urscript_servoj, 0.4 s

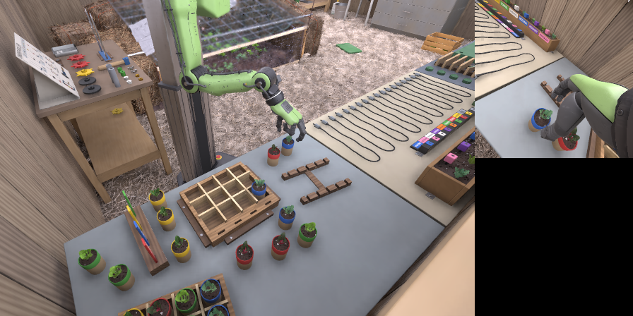R joints -1 5 107 -69 16, 487 -186 926, 2 9 -100, 97 -22 0, 68, tips 15 5 124, 24 88 126, 7 88 125, -10 40 66. Torso joints 864. Base. Camera 631 -906 1485, -32 64 -69, 90 44 -2
servoj([-0.0090, 0.0843, 1.8630, -1.2049, 0.2848])
rq_move(74)
set_thumb([0.015, 0.005, 0.124])
set_index([0.024, 0.088, 0.126])
set_middle([0.007, 0.088, 0.125])
set_ring([-0.010, 0.040, 0.066])
set_torso([0.864])
set_base([0.000, 0.000, 0.0000])

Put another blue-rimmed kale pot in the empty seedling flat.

servoj([-0.0115, 0.0681, 1.8577, -1.1930, 0.2570])
set_ring([-0.010, 0.040, 0.065])
